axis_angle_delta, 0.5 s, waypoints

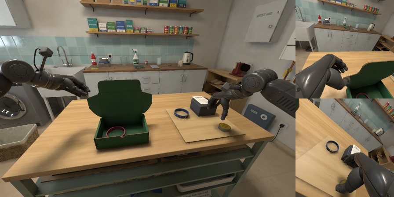R 628 -381 124, 0 0 -100, 99 11 0, 74, tips 15 2 125, 21 91 126, 4 91 125, -13 92 121, -28 93 108. L 682 247 218, 14 -70 -70, -98 -20 0, 20, tips 15 -29 124, 21 -64 126, 4 -64 125, -12 -65 122, -28 -67 110. Base. Head -4 16. Camera 185 -7 429, 89 -7 -45, -7 -100 1

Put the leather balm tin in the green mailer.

right position: 0.1 -7.6 -4.9; rotation: -0.19 -0.97 0.12 0.2; gripper: 7.4; thumb: 0.0 0.0 0.0; index: 0.0 0.0 0.0; middle: 0.0 0.0 0.0; ring: 0.0 0.0 0.0; little: 0.0 0.1 -0.1
left position: 0.0 0.0 0.0; gripper: 2.1; thumb: 0.0 0.1 0.0; index: 0.0 -0.1 0.0; middle: 0.0 0.0 0.0; ring: 0.0 0.0 0.0; little: 0.0 0.0 0.0
base: 0.0 0.0 -0.1
